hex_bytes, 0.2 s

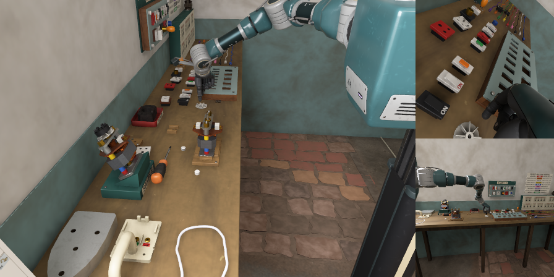R -28 523 1247, 0 100 0, 12 0 99, 27, tips 16 18 125, 15 76 126, 6 44 74, -10 40 66, -21 39 60. Base. Camera 1375, 0 51 86, 100 0 0

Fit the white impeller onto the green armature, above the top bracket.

7FC7FA88F800800800B67800800800800800800800800800800800800800800800800800800
